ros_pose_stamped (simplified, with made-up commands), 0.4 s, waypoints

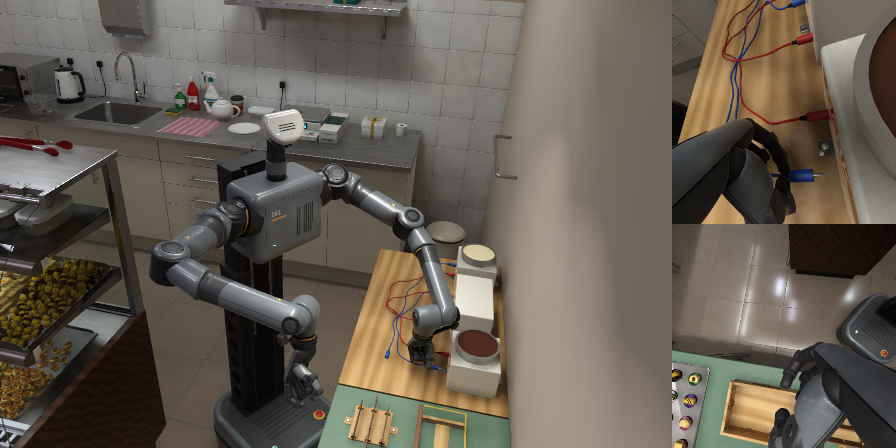R 604 -344 251, 81 -10 -58, -59 -20 -78, 13, tips 17 26 108, 26 67 109, 6 44 75, -13 40 67. L 601 151 33, 42 -15 -89, 78 -45 44, 0, tips 17 -35 107, 25 -53 109, 6 -45 67, -13 -41 59. Base. Camera 1265 -940 1254, -62 61 -49, 69 72 3
right_pose: {position: {x: 0.6045, y: -0.3438, z: 0.2508}, orientation: {x: -0.675, y: 0.578, z: -0.381, w: 0.254}}
right_gripper: {position: 0.0127}
right_thumb: {thumb_x: 0.0170, thumb_y: 0.0262, thumb_z: 0.1077}
right_index: {index_x: 0.0258, index_y: 0.0668, index_z: 0.1092}
right_middle: {middle_x: 0.0056, middle_y: 0.0440, middle_z: 0.0750}
right_ring: {ring_x: -0.0131, ring_y: 0.0402, ring_z: 0.0667}
left_pose: {position: {x: 0.6006, y: 0.1514, z: 0.0327}, orientation: {x: 0.837, y: 0.496, z: 0.146, w: 0.177}}
left_gripper: {position: 0.0000}
left_thumb: {thumb_x: 0.0175, thumb_y: -0.0354, thumb_z: 0.1069}
left_index: {index_x: 0.0245, index_y: -0.0533, index_z: 0.1085}
left_middle: {middle_x: 0.0056, middle_y: -0.0446, middle_z: 0.0668}
left_ring: {ring_x: -0.0133, ring_y: -0.0412, ring_z: 0.0595}
base: {forward: 0.0000, left: 0.0000, turn_left: 0.000}

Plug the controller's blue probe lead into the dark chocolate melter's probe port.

right_pose: {position: {x: 0.6045, y: -0.3437, z: 0.2508}, orientation: {x: -0.675, y: 0.578, z: -0.381, w: 0.254}}
right_gripper: {position: 0.0134}
right_thumb: {thumb_x: 0.0170, thumb_y: 0.0261, thumb_z: 0.1076}
right_index: {index_x: 0.0256, index_y: 0.0662, index_z: 0.1091}
right_middle: {middle_x: 0.0056, middle_y: 0.0437, middle_z: 0.0750}
right_ring: {ring_x: -0.0133, ring_y: 0.0403, ring_z: 0.0664}
left_pose: {position: {x: 0.6137, y: 0.1594, z: 0.0322}, orientation: {x: 0.834, y: 0.502, z: 0.151, w: 0.174}}
left_thumb: {thumb_x: 0.0176, thumb_y: -0.0369, thumb_z: 0.1063}
left_index: {index_x: 0.0245, index_y: -0.0512, index_z: 0.1076}
left_middle: {middle_x: 0.0056, middle_y: -0.0439, middle_z: 0.0663}
left_ring: {ring_x: -0.0135, ring_y: -0.0411, ring_z: 0.0596}
